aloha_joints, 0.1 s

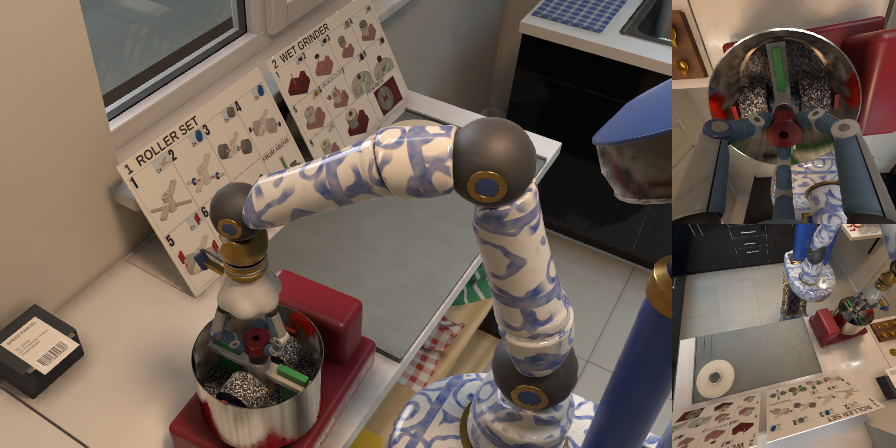R joints -15 12 4 109 0 61 143, 435 132 1086, -3 0 -100, -55 -83 1, 31, tips 0 -23 146, 20 11 146, -22 12 146. Torso joints 589. Base. Camera -42 657 1961, 40 -62 -67, -84 -55 1
[-0.262, 0.211, 0.076, 1.896, -0.003, 1.058, 2.496, 0.22, 0.000, -0.023, 0.146, 0.020, 0.011, 0.146, -0.022, 0.012, 0.146, 0.589, 0.000, 0.000, 0.000]

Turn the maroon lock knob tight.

[-0.239, 0.207, 0.098, 1.899, -0.007, 1.058, 2.770, 0.11, 0.000, 0.003, 0.132, -0.013, -0.004, 0.124, 0.010, -0.008, 0.123, 0.589, 0.000, 0.000, 0.000]
